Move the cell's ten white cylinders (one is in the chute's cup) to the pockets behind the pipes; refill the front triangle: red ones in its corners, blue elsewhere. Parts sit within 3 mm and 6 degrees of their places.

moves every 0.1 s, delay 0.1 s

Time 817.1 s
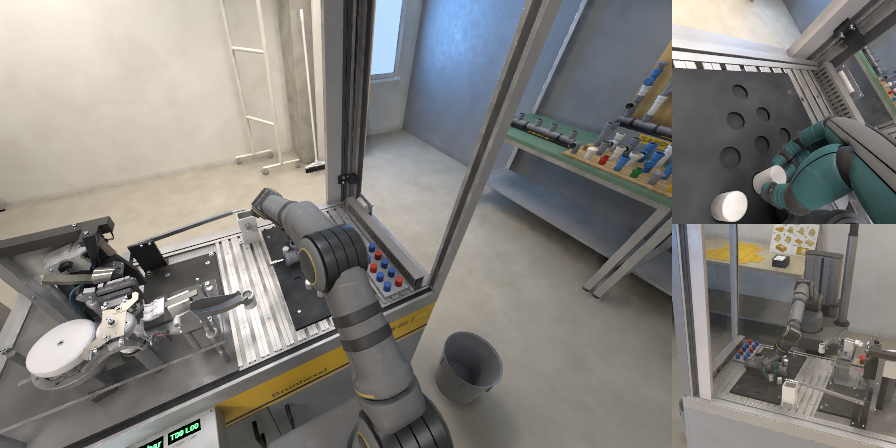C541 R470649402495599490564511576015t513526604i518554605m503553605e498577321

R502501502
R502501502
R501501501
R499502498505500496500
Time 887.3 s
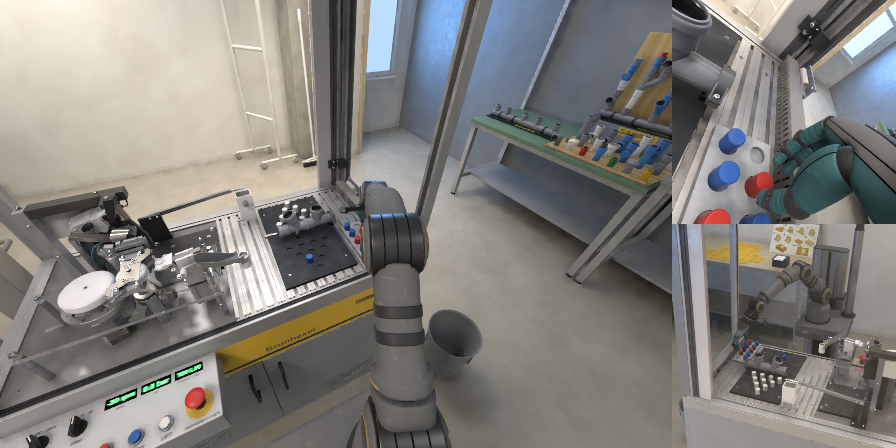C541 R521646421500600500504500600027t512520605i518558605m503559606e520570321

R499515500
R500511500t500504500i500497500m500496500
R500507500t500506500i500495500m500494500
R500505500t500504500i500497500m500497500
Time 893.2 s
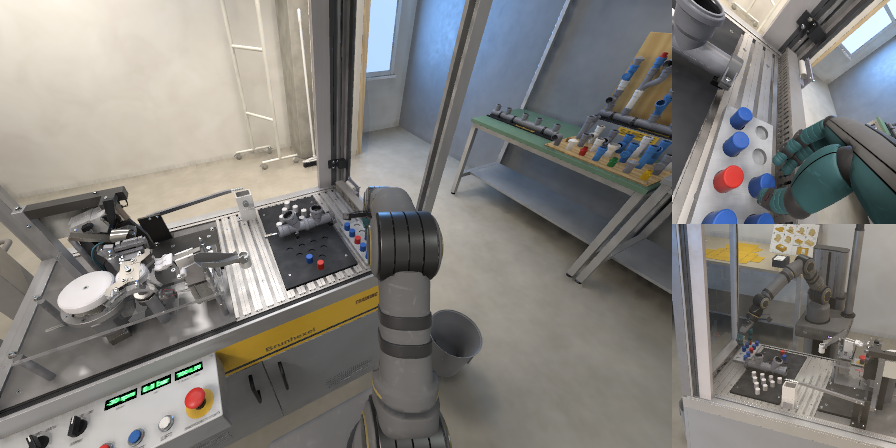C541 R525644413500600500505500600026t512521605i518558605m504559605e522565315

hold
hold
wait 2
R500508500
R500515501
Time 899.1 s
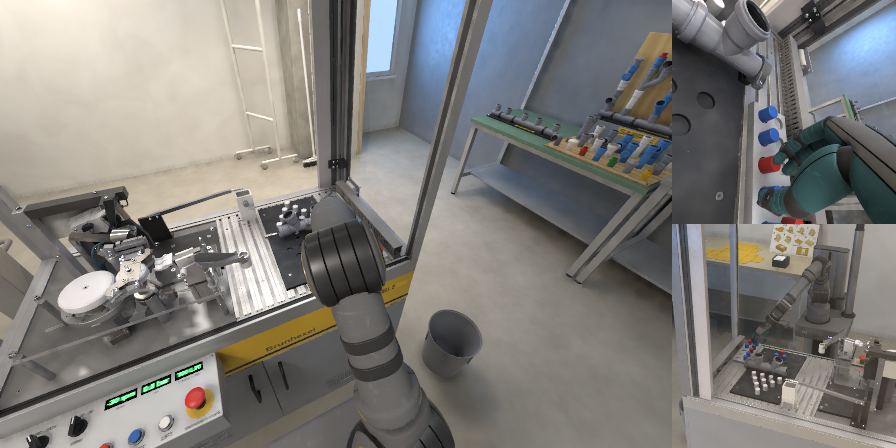C541 R518642402527596496519499598026t512520605i518559605m503558605e504562307

R530510509498490493500
R517510505499493496500
hold
R502502501500499499500
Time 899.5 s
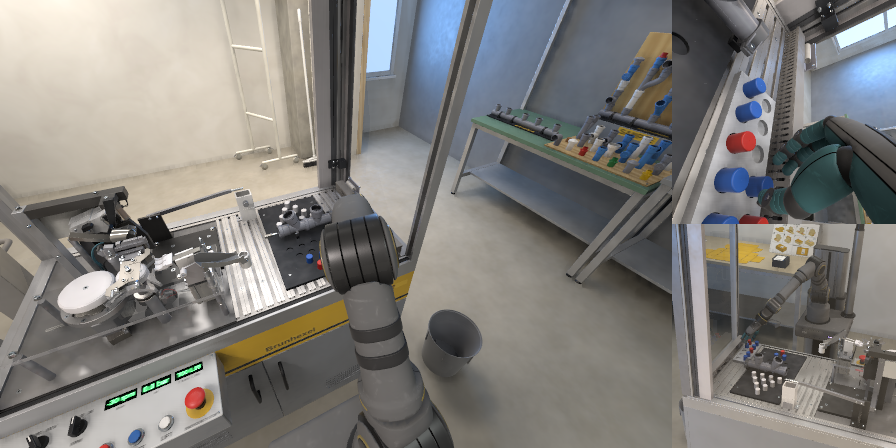C541 R526645405534594497508500600026t512520605i518559605m503558605e507563310

R500500500
hold
hold
R503507500
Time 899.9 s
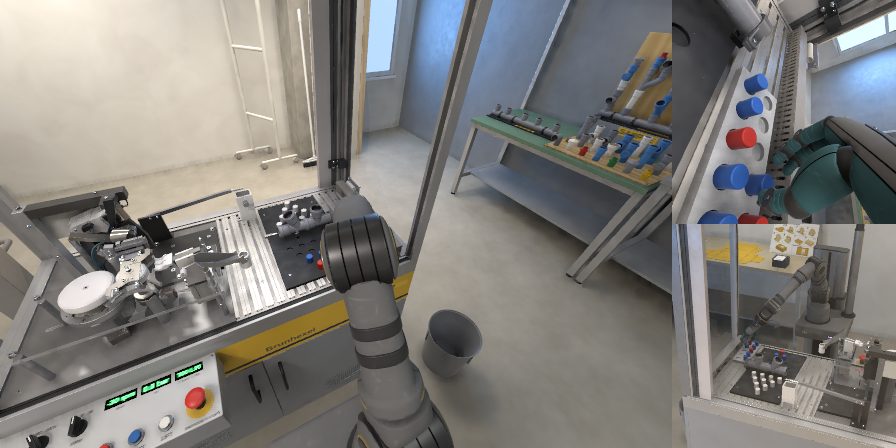C541 R527645405534594497508500600026t512520605i518559605m503558605e507563310

R506514500
R507515500
R505511500t501505500i500497500m500498500
R503506500t501506500i500495500m500495500
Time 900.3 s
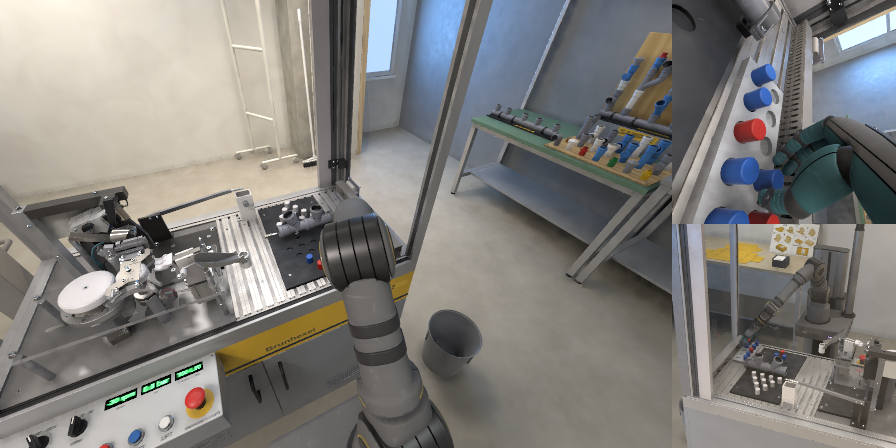C541 R529650405534594497508500600023t512522605i518557605m503557605e506565312

R502504500i500495500
Rt500504499i500498500m500499500
Rt500507498i499497499m500500499
Rt500505499i499498499
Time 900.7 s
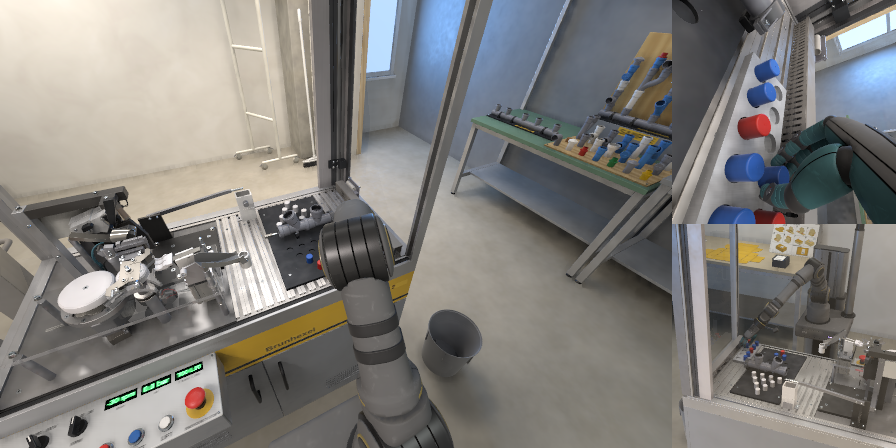C541 R529650405534594497508500600016t513526604i518554605m503554605e506565313

R500499501m500499500
R500493501i500497499
R499484500
R493473499499503501500t501504499
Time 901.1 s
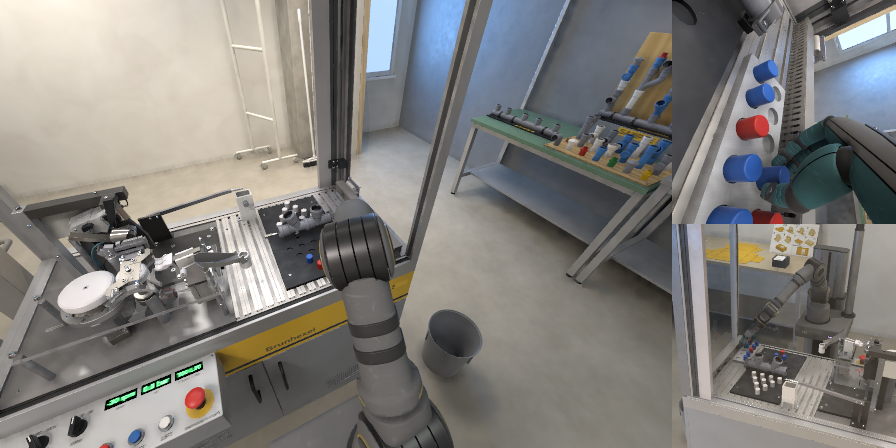C541 R529647405534594497509500600016t512526605i518554605m503554605e507564312

R484466498498506501500t501505499
R468468497497509501500
R455475495496510501500
R446486493496511501500i500496499m500499499
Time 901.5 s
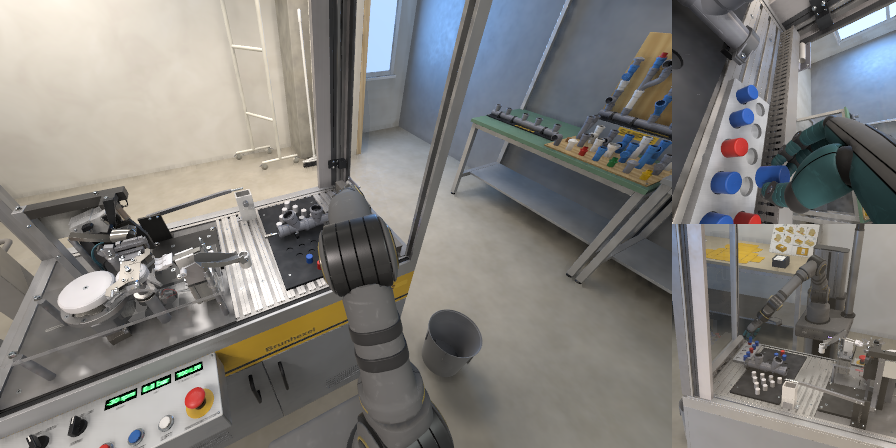C541 R518637403532594491518503598016t513527605i518555605m503554605e505563308

R443495492496511501500t501505498i500495499m500498499
R441501492496511501500
R441504492496511501500t501506498
R442508492496511501500
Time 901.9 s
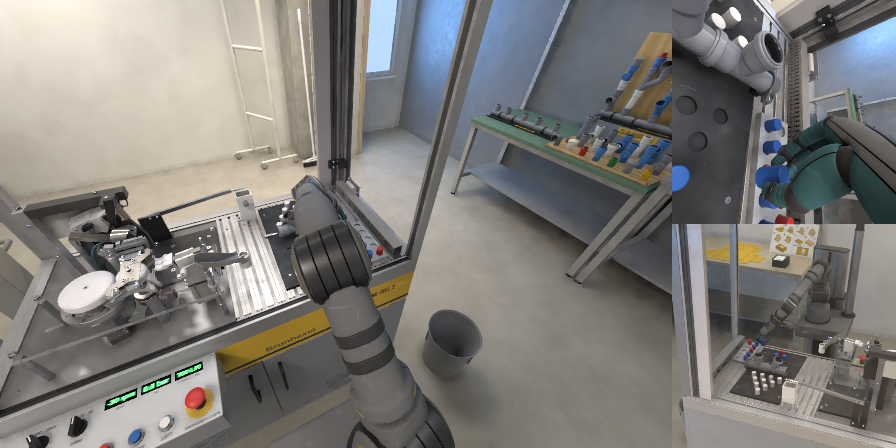C541 R494636399528594481534509594015t513527604i518554605m503554604e496568310

R443512492496511501500
R446517492496510501500
R452523493496510501500
R466526495497508501500
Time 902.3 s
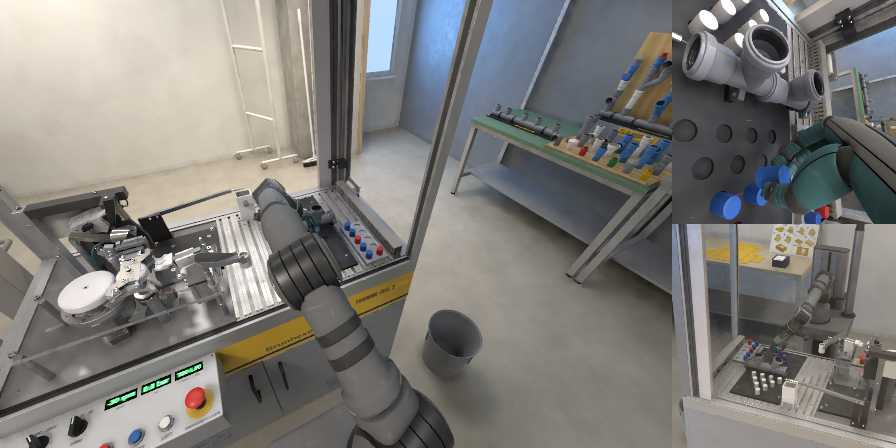C541 R476642397525593473545513588015t513527604i518554605m503554604e487579315

R481525498498506501500
R493516499
hold
hold
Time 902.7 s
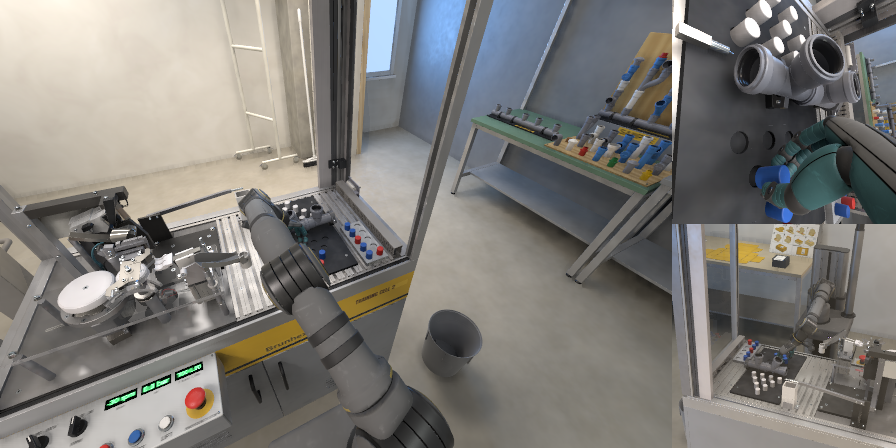C541 R471649396523593470549515586015t513527604i518554605m503554604e484585317

hold
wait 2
R501501500501500501500
R501503499502500501500
R501504499
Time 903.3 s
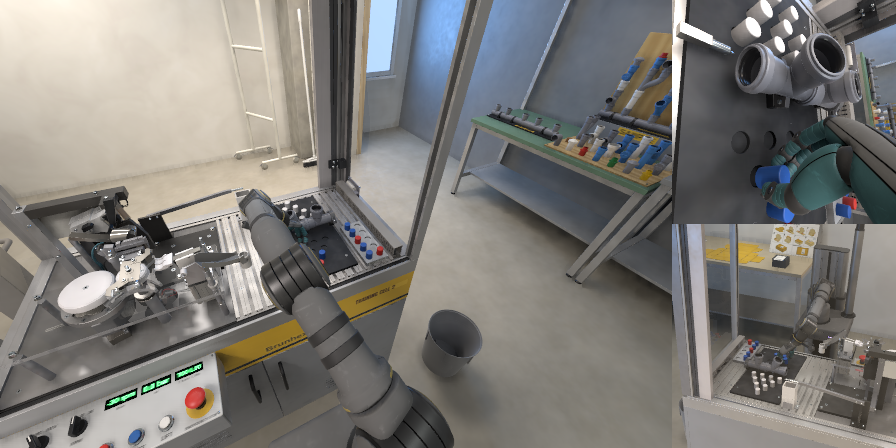C541 R471649396522593471549515586015t513527604i518554605m503554604e484584316

R501503500
R501502502
R502501503
R502501502
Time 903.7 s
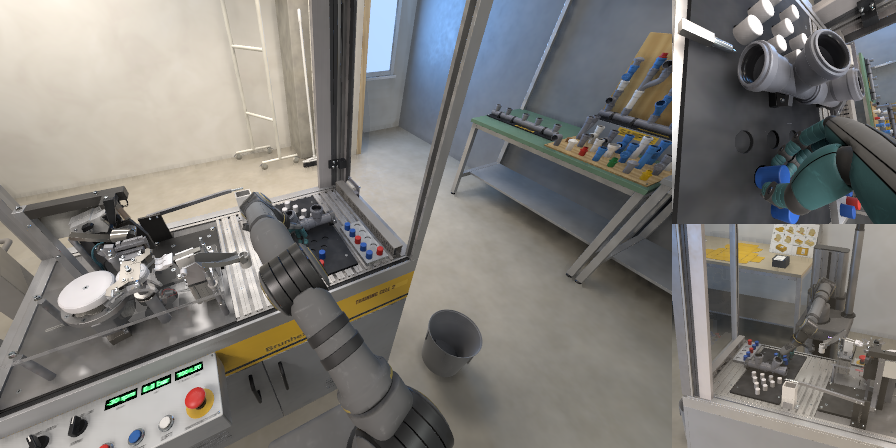C541 R471650396522594472549514586015t513527604i518554605m503554604e484584317

R501502501501500499500
R500502498506500497500
R499502497511500494500t501505499i500497499
R498501496511500494500t500502500i500499500m500499500
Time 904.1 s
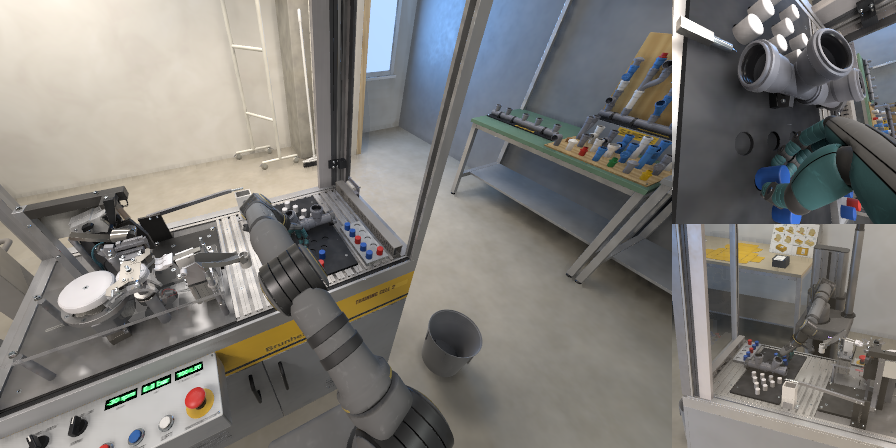C541 R471651396524594476549509587015t513526604i518554605m503553604e482583314

R499501498508500495500t500499500i500501500m500501500
R500500499t500499500i500501500m500502500
Rt500498500i500502500m500503500
Rt500498500i500503500m500503500
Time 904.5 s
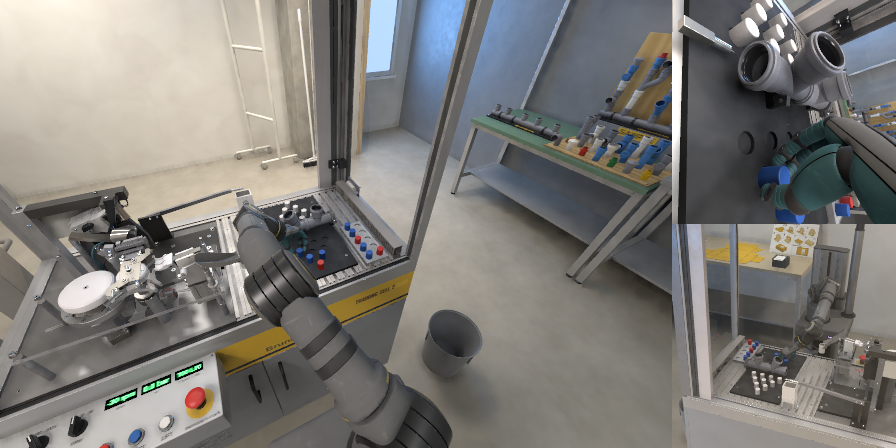C541 R471651395529594485550499587019t512525604i518556605m503555604e480583311

Rt500497500
Rt500497500
R500498500t500497500m500501501
R501490500500499500500
R505481501500498501500m501501500
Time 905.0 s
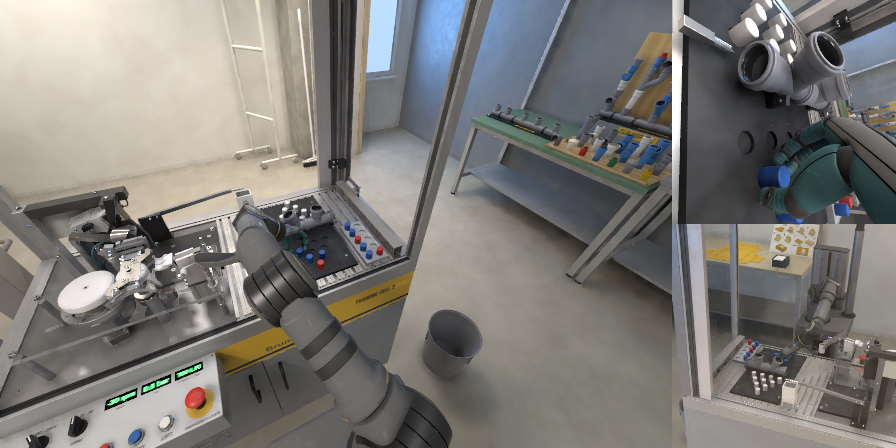C541 R471651395529594485550499587025t512521604i518558605m503558605e480582311

R523477501501493504500
R543478501501488507500
R558483500501485509500
R563489500501484509500
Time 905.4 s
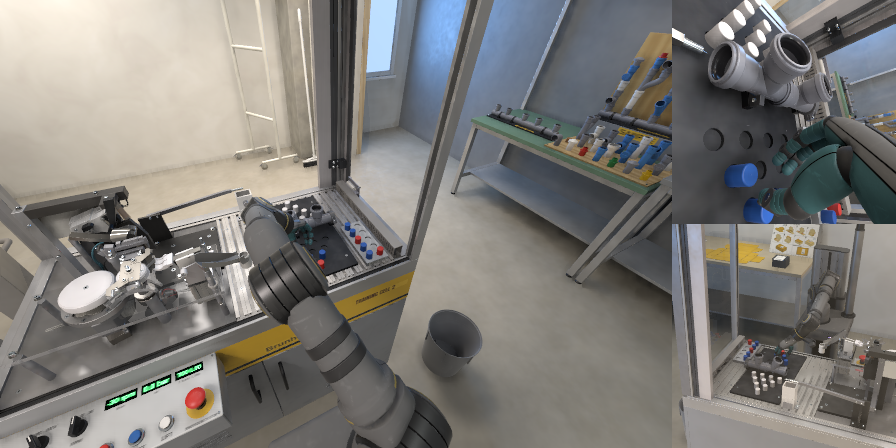C541 R481643396525596489540500592025t512520604i518558605m504558605e489569306

R563494500502483510500
R563496500502483510500
R564497500501483510500
R564498501501483509500
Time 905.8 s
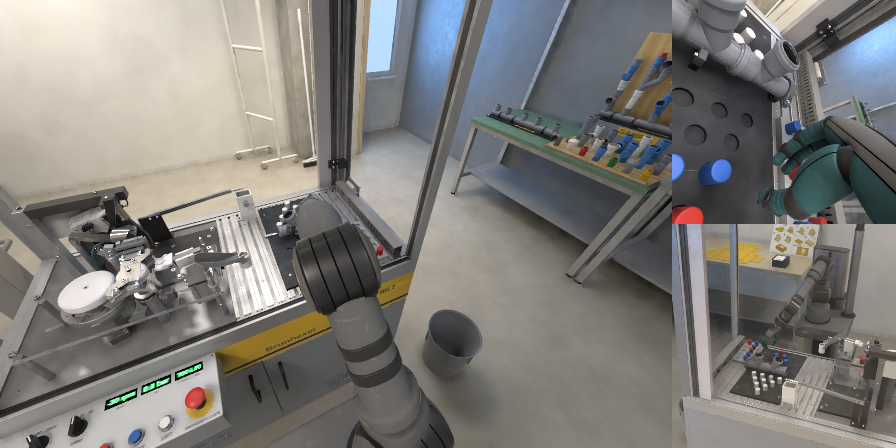C541 R504641396515599495519502598026t512520604i518558605m504558605e507559302

R564500502501483509500
R561503502502484509500
R550507501502487507500e541501505
R535509501502490506500e530504505
